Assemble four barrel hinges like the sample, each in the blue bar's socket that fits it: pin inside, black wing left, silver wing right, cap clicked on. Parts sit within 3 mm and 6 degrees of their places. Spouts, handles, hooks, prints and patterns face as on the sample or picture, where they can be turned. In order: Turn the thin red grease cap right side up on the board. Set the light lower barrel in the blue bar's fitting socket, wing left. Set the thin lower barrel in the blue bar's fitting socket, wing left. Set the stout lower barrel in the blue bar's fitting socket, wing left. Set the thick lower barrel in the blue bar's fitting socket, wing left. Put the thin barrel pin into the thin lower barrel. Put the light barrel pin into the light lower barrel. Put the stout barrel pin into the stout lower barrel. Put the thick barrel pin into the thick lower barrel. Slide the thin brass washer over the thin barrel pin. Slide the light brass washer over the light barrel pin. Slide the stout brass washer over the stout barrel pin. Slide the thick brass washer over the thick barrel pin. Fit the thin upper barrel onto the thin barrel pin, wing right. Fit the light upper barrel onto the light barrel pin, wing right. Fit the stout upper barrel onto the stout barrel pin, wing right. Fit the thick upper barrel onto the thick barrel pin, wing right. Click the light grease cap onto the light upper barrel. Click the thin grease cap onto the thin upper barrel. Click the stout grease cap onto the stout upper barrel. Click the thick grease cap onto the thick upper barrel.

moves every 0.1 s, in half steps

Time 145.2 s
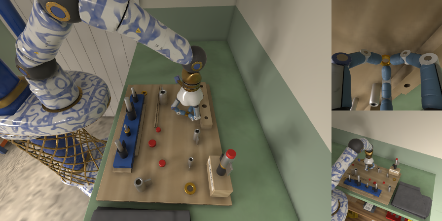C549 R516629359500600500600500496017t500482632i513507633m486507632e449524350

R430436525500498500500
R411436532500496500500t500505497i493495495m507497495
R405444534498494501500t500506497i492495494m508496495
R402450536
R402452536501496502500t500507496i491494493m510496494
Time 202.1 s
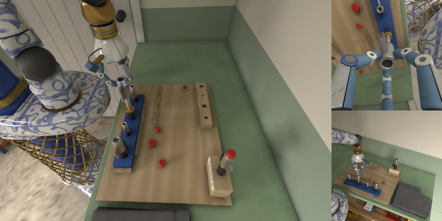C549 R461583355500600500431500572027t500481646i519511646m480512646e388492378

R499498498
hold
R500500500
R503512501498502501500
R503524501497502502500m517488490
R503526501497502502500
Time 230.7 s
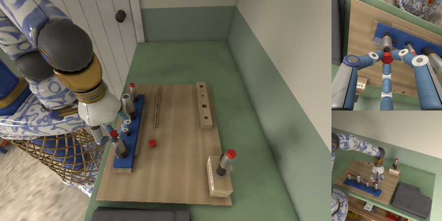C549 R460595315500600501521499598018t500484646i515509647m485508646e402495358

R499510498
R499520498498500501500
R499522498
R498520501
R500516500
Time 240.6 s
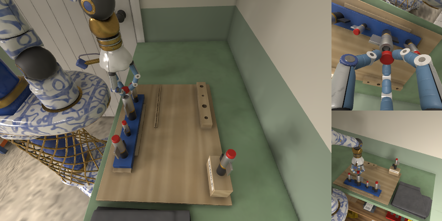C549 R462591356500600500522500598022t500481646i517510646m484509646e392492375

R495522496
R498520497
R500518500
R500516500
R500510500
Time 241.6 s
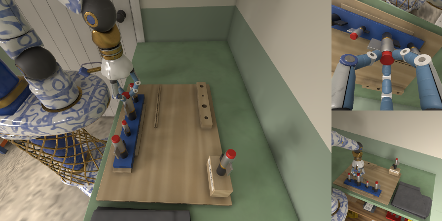C549 R461597355500600500522500598021t500482645i517510645m484509645e394492373

R500528500t500519490i476485485
R500530500i476486485m524486485
R500532500
R500532500
R500530500
R500518500
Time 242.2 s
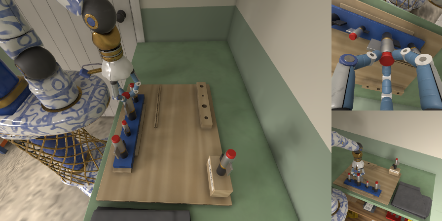C549 R461598355501600500522500598021t500481645i517509644m485509644e395492373

R500506500
R500494500
R498486501
R500486500
hold
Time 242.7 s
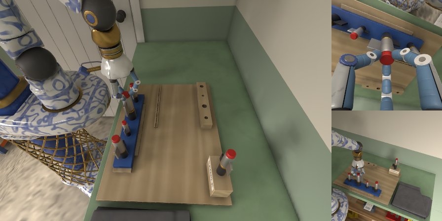C549 R461596355500600500522500598021t500481645i517509645m484509645e393492374

hold
hold
R498504501
R498510501
R500508500
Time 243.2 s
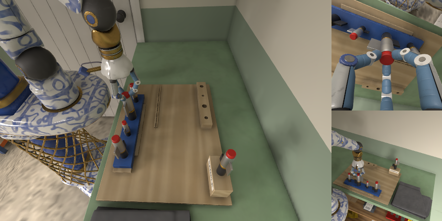C549 R461597355500600500522500598021t500481645i517509645m484509645e394492373

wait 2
Rt500510496i487493494m513493494
Rt500499500i499500500m501500500
Ri501500500m499500500
Rt500499500i501501500m499501500
Rt500499500i501501500m499501500
Rt500498500i502501500m498501500
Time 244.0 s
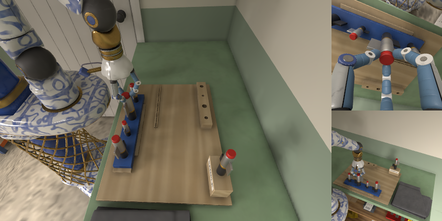C549 R461597355500600500522500598027t500478646i519510646m482510646e394492373

Rt500490500i508505500m490506500
Rt500485500i513508500m486508500
Ri512508501m487508501
hold
hold
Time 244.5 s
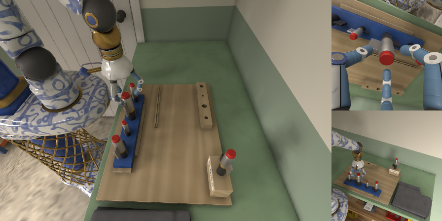C549 R461597355500600500522500598058t500463646i532518646m468518647e394492373

hold
R500486500
R499464503
R498446523
R497440557t500499501
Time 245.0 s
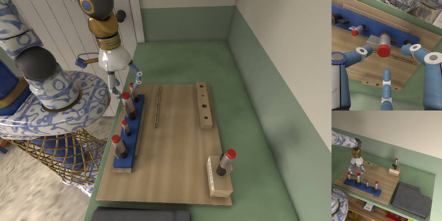C549 R461589358500600500522500598059t500463646i533519646m468519647e391492376

R496444589
R494454607
R495466611
R494474614e484502520
R494486600e493502514
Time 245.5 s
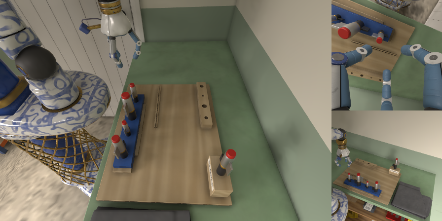C549 R459579386500600499522501598060t500462647i533519647m468519647e382492383

R496498574503500501500
R498504544
R500504519
hold
R500500500
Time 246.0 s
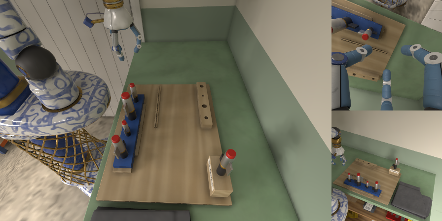C549 R459580394500600500522500598060t500462647i533519647m468519647e382492383

hold
hold
hold
hold
hold
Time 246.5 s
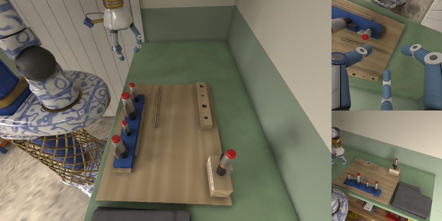C549 R459580394500600500522500598060t500462647i533519647m468519647e382492383

hold
hold
hold
hold
hold
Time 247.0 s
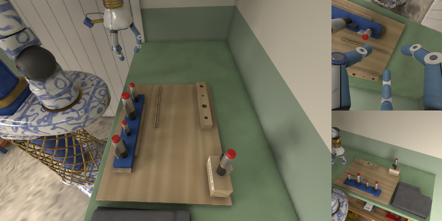C549 R459580394500600500522500598060t500462647i533519647m468519647e382492383

done
